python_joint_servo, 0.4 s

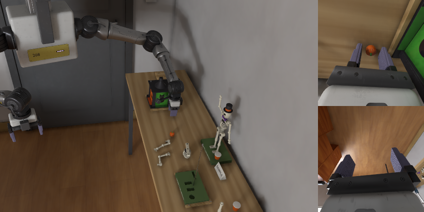R joints 82 37 -77 90 83 -98 52, 579 -203 268, 0 0 -100, 0 100 0, 94. L joints 42 73 -68 77 82 -64 74, 435 593 25, 0 -1 -100, -94 33 0, 44. Torso joints 381. Base. Camera 1611 -199 1166, -68 40 -62, 46 89 7
right.servo_j([1.424, 0.650, -1.343, 1.573, 1.453, -1.709, 0.902])
right.gripper.move(0.094)
left.servo_j([0.739, 1.267, -1.181, 1.351, 1.434, -1.121, 1.299])
left.gripper.move(0.044)
torso.move(0.381)
base.move(0.000, 0.000, 0.000)

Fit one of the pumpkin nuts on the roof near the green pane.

left.servo_j([0.729, 1.253, -1.183, 1.330, 1.431, -1.106, 1.293])
left.gripper.move(0.013)
